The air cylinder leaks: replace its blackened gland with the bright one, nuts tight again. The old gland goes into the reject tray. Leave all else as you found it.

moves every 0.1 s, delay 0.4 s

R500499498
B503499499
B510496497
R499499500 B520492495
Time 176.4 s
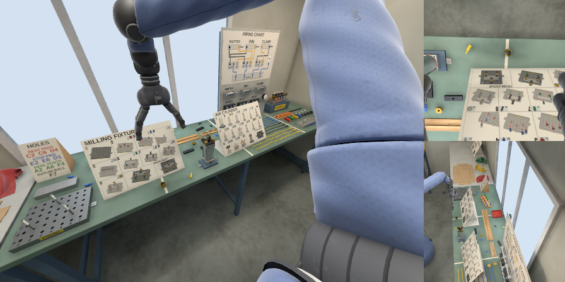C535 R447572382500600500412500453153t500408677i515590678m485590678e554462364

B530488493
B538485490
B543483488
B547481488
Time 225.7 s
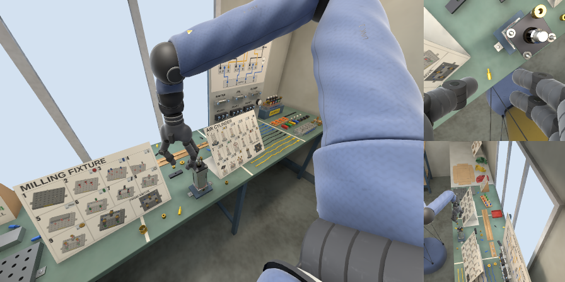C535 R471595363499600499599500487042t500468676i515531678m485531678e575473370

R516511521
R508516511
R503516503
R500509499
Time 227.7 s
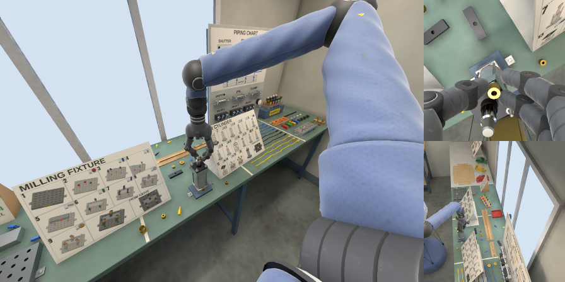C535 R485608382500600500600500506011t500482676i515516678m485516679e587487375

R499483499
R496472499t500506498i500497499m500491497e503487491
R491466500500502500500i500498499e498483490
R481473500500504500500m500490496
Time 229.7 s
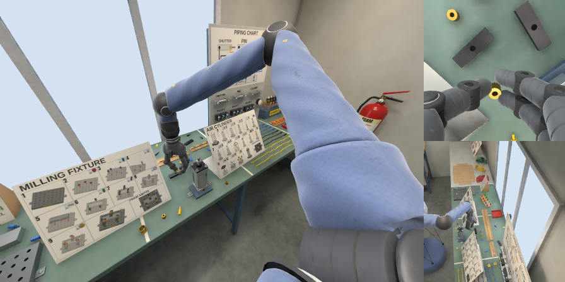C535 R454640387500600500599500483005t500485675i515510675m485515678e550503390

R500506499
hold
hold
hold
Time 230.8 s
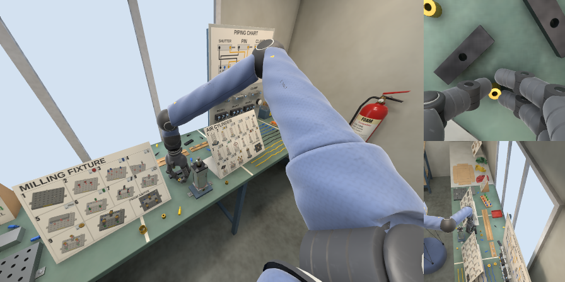C535 R455652387500600500598499482005t500485675i515510675m485515678e548511393

R500499499t500501500m500499500
Rt500498500i500502500m500502500
R500497499t500497500i500503500m500503500
R500490499t500496500i500505500m500504500
R499480498t500492500i500510501m500508500
R500465498501502500500t500484501i500519502m500515500
R501452498500504500500t500477501i500526502m500522500e513474490
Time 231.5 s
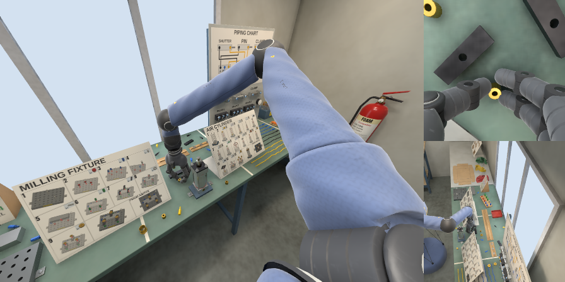C535 R455652387500600500598500482008t500484676i515511675m485517678e548511393

R502445497500509500500t500479500i500523501m500520500e515471488
R503445497500514500500t500487500i500515501e516473487
R504447497500517499500t500494500
R505448497500519499500
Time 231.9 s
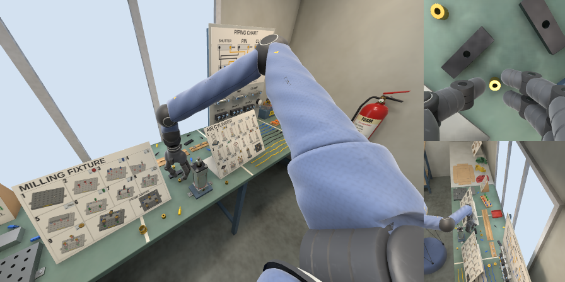C535 R455642387500600500598500480033t500471676i515525677m485528678e552503390

R505449496500520499500i500502500
R507450495500519500500e516479487
R513454491500519500500e521481486
R523461487499518499500e528486487
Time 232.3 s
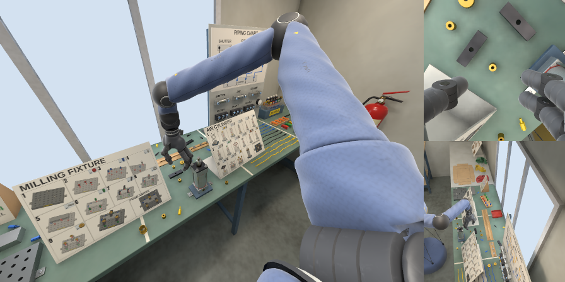C535 R456619386500600500592500461067t500454677i515544678m485544678e559492385

R534474482499517499500e537495490
R542484478500515499500e544498490
R542493478500513500500e541492484
R537500480500510499500e534491484
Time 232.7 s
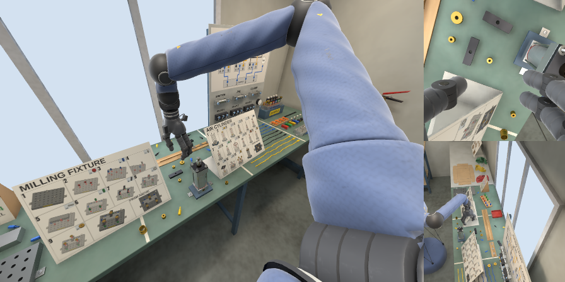C535 R461599383499600501577501436069t500454677i515545678m485544678e569484378

R525514485499507499500e521503495
R515528491499504499500e511515506
R506537496
R502539498e498529519
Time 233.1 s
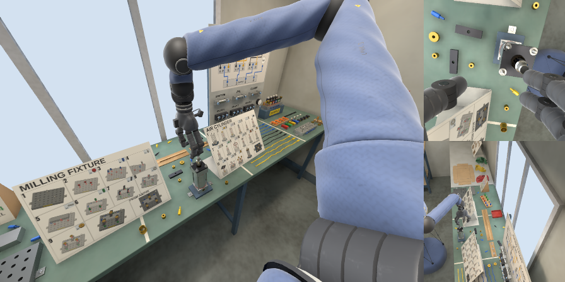C535 R478594375499600501562501421069t500454677i515545678m485545678e585480372

R500530498e499527517
R500519498e500518510
R500507498
hold
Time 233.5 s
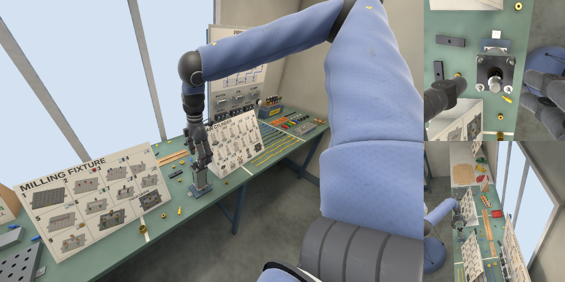C535 R483606373500600500558500418069t500454677i515545678m485545678e586488377

R499498498
hold
hold
hold
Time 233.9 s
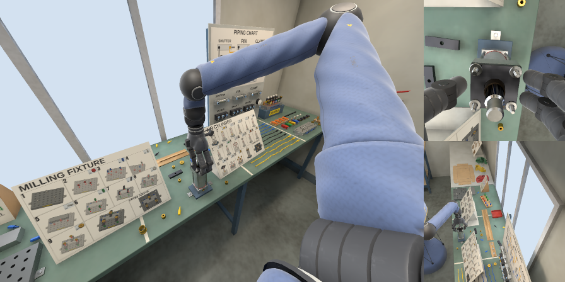C535 R484614372500600500558500418069t500454677i515545678m485545678e586492379

R500499499t500508500i500492500m500492500
Rt500512500i500488500m500488500
Rt500512500i500488500m500488500
Rt500502500i500499500m500499500
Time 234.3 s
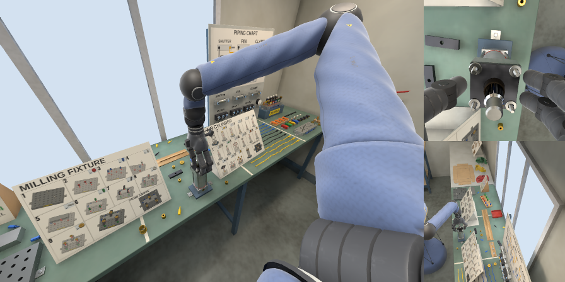C535 R484614372500600500558500418069t500454677i515545678m485545678e586492379

R499499499t500508498i500495499m500495499
Rt500515495i500491497m500490497
Rt500516495i500489497m500488497
Rt500517496i500486497m500486497
hold
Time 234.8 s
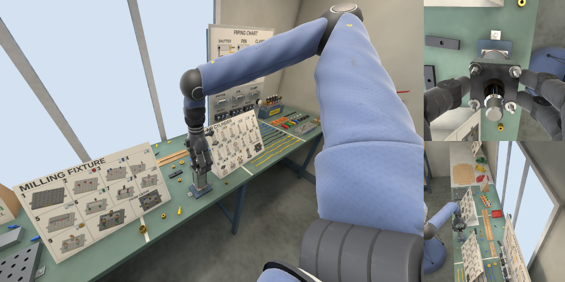C535 R484614372500600500558500418057t500460677i515539679m485539679e586492379

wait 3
R500496499
R500492499
R499488498
R499485498
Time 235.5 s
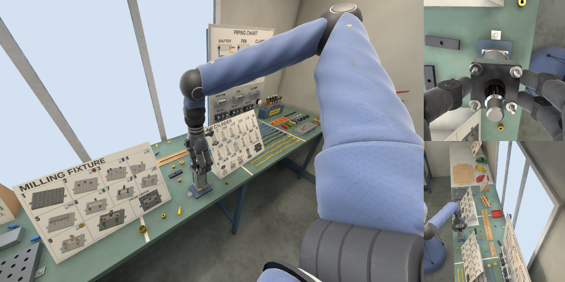C535 R484614372500600500558500418055t500462676i515539678m485538678e586492379

R499480498
R499474499
R499470499e507487490
R499469499e506486489
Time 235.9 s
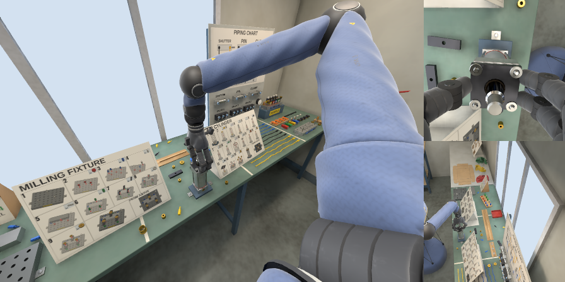C535 R484610372500600500558500418055t500462676i515539678m485538678e587490378

R496473503e502489492
R491480510e496493497
R483489522e486497503
R475497532e477500508
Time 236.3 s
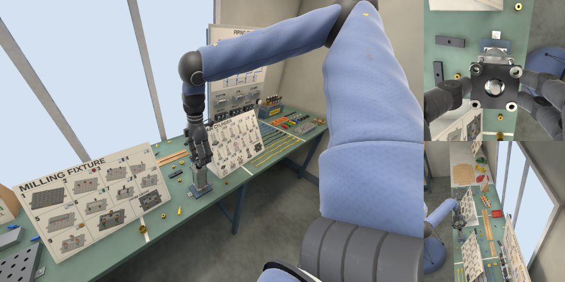C535 R484599373500600500558500418055t500462676i515539678m485538678e589485374

R471503539e471504511
R469508542e469507513
R470516540501501500500e468510514
R472523538e468515516
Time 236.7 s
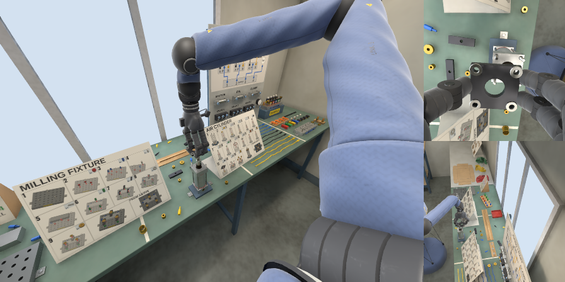C535 R477594382500600499558499418055t500462676i515539678m485538678e582482375

R474530535e470519516
R476535533e471522516
R477537531e471524516
R477537531e471525515
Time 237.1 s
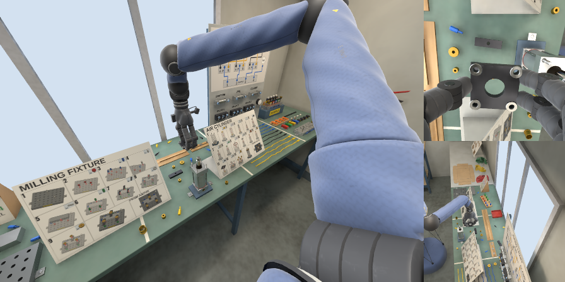C535 R465601399501600499557499418055t500462676i515539678m485538678e568486380

R477537531e470526514
R476537531e469527513
R477536531e468527512
R477537531e468532512
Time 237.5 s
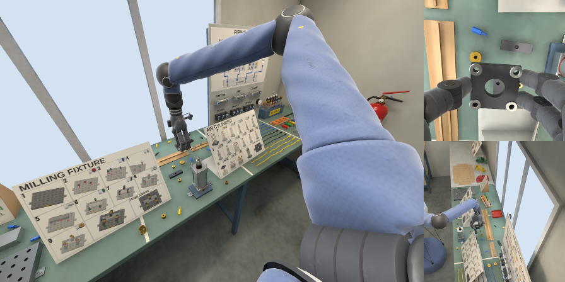C535 R455616413501600499557499418055t500462676i515539678m485538678e555494386

R478535530e473542514
R479533528e475543513
R484526522e478530508
R488517514e483519504
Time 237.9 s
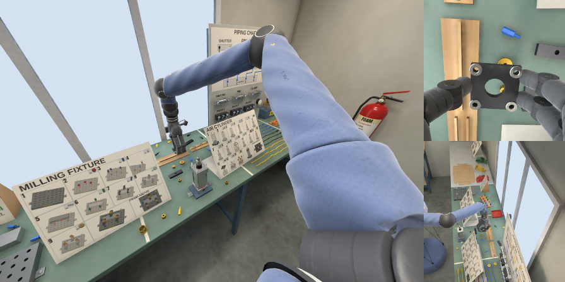C535 R446632427501600499557499418055t500461676i515539678m485538678e541505391

R494508506e491511502
Re496506501
hold
R500498499
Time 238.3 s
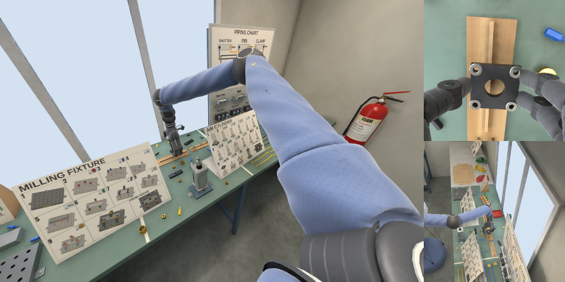C535 R439644437501600499557499418055t500461676i515539678m485538678e532518394

R499498499
R499500499
R500504497
R501508497
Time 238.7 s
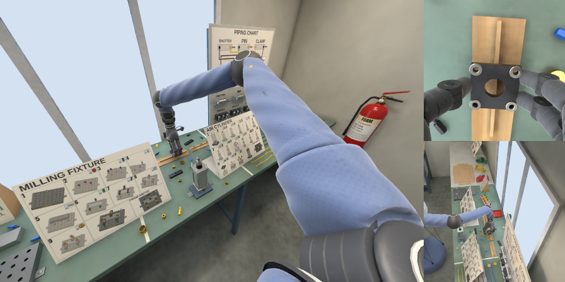C535 R438645438500600500557500418055t500461676i515539678m485538678e531518394

R501509498
R500508499
R500505498
R500502498
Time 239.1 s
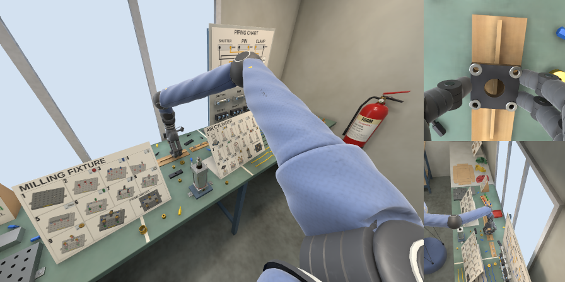C535 R439648438500600500557500418055t500461676i515539678m485538678e531520395

hold
hold
R499499499
hold
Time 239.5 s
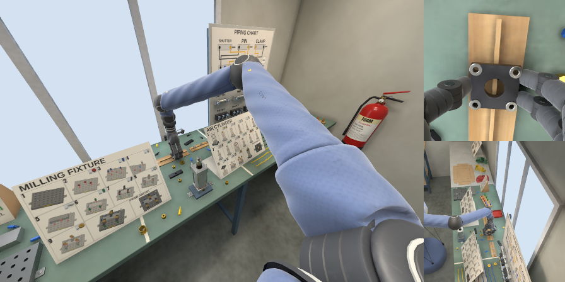C535 R439651437500600500557500418055t500461676i515539678m485538678e531522395

hold
R500500498
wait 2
R500500499t500512497i500490498m500489498
R500501499t500504499i500497499m500496499
Rt500499500i500501500m500501500
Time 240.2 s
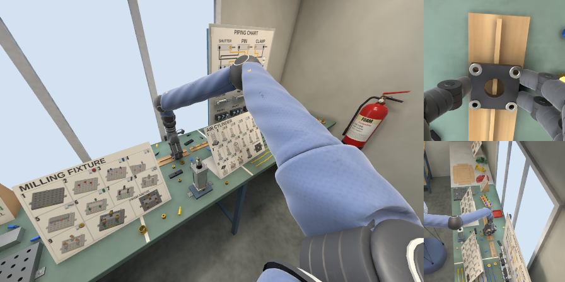C535 R439651438500600500557500418055t500461676i515539678m485538678e531522395

R500499499t500498500i500502500m500502500
Rt500497500i500503500m500503500
R500496498i500503500m500503500
R500489498
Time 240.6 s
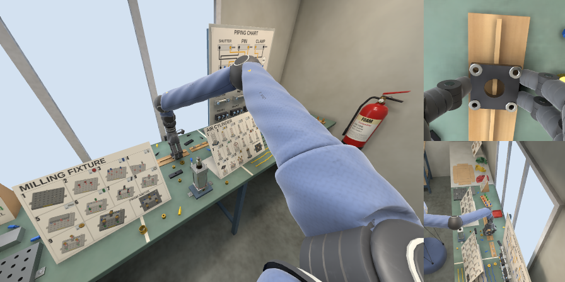C535 R439651438500600500557500418058t500460676i515540678m485540678e531522395

R499480498t500498500i500501500m500501500
R500472498
R502466496500501500500e503482495
R507461490500503500500
R512461481500505500500
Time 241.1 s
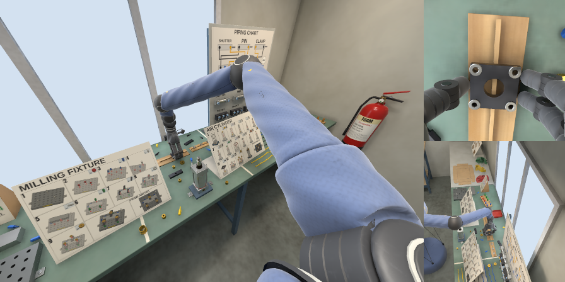C535 R439649437500600500557500418063t500457676i515543678m485542678e532520395

R519462472500506500500
R523463466499508500500
R524464464499509499500
R524464464499509499500e531481492
